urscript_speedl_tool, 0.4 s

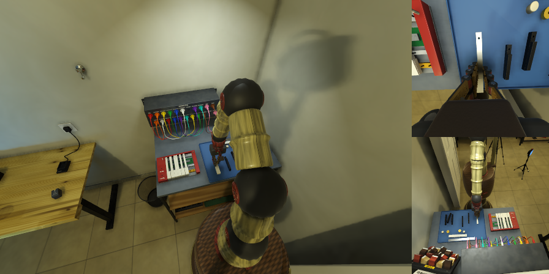R 71 891 532, 0 100 0, 97 0 25, 12. Base. Camera 964, 0 76 64, 100 0 0

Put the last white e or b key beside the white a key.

speedl(in_tool([0.082, -0.253, -0.056, -0.01, 0.00, -0.02]), a=5)
rq_move(239)
set_base([0.000, 0.000, 0.000])
